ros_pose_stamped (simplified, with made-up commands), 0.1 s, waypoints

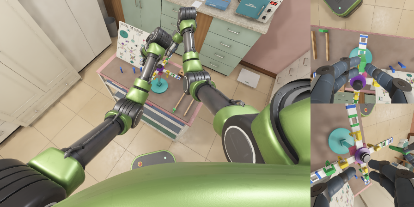R 705 -240 328, -18 52 -84, -54 66 52, 23, tips 0 -20 145, 12 19 146, -12 19 146. L 616 -100 328, -2 -2 -100, 69 73 -3, 7, tips 0 12 145, 12 -11 147, -12 -13 146. Base. Camera 97 -17 934, 43 -9 -90, -22 -98 0
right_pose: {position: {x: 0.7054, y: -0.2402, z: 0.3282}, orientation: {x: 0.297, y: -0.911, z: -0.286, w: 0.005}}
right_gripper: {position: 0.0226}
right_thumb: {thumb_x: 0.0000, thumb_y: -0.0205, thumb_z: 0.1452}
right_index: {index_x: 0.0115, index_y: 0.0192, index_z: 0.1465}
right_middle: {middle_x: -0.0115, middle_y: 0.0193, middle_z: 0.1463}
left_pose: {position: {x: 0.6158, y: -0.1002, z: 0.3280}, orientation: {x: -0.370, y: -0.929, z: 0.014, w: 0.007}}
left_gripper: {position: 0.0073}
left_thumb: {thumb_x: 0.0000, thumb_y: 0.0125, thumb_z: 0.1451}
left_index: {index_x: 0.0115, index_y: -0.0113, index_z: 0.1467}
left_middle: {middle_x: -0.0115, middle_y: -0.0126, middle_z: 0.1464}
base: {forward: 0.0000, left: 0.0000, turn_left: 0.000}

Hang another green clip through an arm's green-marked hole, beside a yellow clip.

right_pose: {position: {x: 0.7059, y: -0.2389, z: 0.3284}, orientation: {x: 0.297, y: -0.912, z: -0.283, w: 0.006}}
right_gripper: {position: 0.0227}
right_thumb: {thumb_x: 0.0000, thumb_y: -0.0202, thumb_z: 0.1452}
right_index: {index_x: 0.0115, index_y: 0.0185, index_z: 0.1465}
right_middle: {middle_x: -0.0115, middle_y: 0.0192, middle_z: 0.1462}
left_pose: {position: {x: 0.6137, y: -0.1055, z: 0.3286}, orientation: {x: -0.370, y: -0.929, z: 0.015, w: 0.007}}
left_gripper: {position: 0.0000}
left_thumb: {thumb_x: 0.0000, thumb_y: 0.0049, thumb_z: 0.1421}
left_index: {index_x: 0.0115, index_y: -0.0036, index_z: 0.1438}
left_middle: {middle_x: -0.0115, middle_y: -0.0059, middle_z: 0.1438}
base: {forward: -0.0005, left: -0.0001, turn_left: 0.000}
